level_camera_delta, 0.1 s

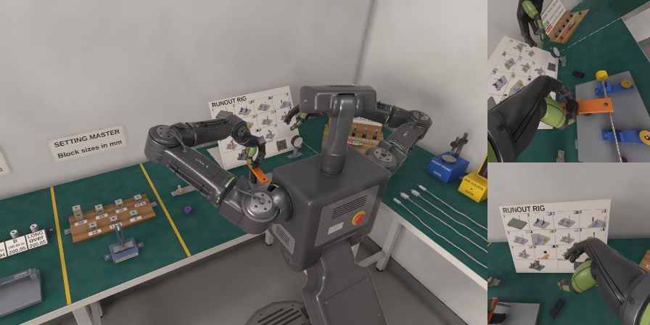R 212 679 1276, -63 76 -16, -24 0 97, 45, tips 15 17 124, 24 76 126, 6 76 126, -10 40 66, -21 39 60. L 61 750 1088, 0 100 -1, -64 -1 -77, 24, tips 17 -27 124, 24 -66 125, 7 -66 125, -10 -43 56, -22 -42 51. Base. Camera 882, 1 57 82, 100 -2 0

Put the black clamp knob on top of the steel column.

R500500500500500500501t500500500i500500500m500500500r500500500l500500500 L500499500500538500485t500486496i499506499m500508497r500500500l501501501 B500500500
